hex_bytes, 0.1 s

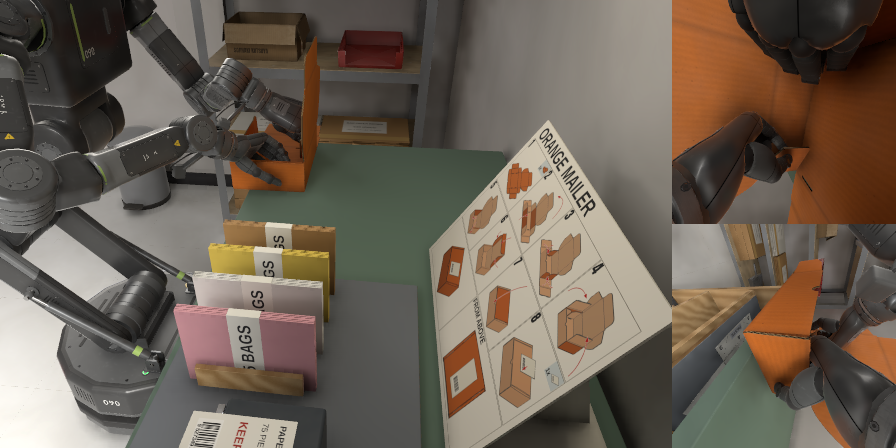R -126 521 940, 72 69 -6, 9 0 100, 10, tips 14 34 123, 21 58 124, 4 60 124, -12 58 122, -27 60 109. L -75 505 1097, 37 80 47, -83 6 55, 0, tips 15 -41 122, 17 -52 123, 7 -45 62, -10 -43 56, -22 -41 51. Base. Camera 1370, 0 56 83, 100 -1 0

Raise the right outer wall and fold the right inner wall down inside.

80C8067F28168BF7FFDA58057EB7FF800815800800811800800811800800812800800800800800800800FFF800800800800800800800800800800800800800800800800800800
